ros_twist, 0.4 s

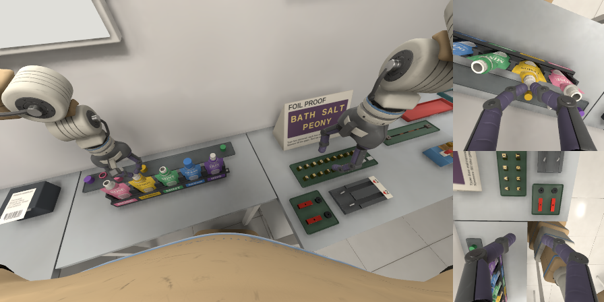R 307 -278 300, 0 0 -100, -96 -26 0, 41, tips 0 -29 146, 0 28 147. L 324 321 176, 1 0 -100, -60 80 -1, 3, tips 0 10 147, 0 -9 147. Base. Head 0 55. Camera 88 -1 643, 57 0 -82, 0 -100 0

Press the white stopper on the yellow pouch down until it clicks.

right_twist: {linear: {x: -0.002, y: 0.000, z: 0.001}, angular: {x: 0.00, y: 0.00, z: 0.00}}
right_gripper: {position: 0.041}
right_thumb: {thumb_x: 0.000, thumb_y: 0.000, thumb_z: 0.000}
right_index: {index_x: 0.000, index_y: 0.000, index_z: 0.000}
left_twist: {linear: {x: -0.001, y: 0.001, z: -0.019}, angular: {x: 0.00, y: 0.00, z: 0.00}}
left_gripper: {position: 0.000}
left_thumb: {thumb_x: 0.000, thumb_y: -0.097, thumb_z: -0.078}
left_index: {index_x: 0.000, index_y: 0.126, index_z: -0.121}
cmd_vel: {linear: {x: 0.000, y: 0.000}, angular: {z: 0.000}}
head: {pan: 0.00, tilt: 0.00}
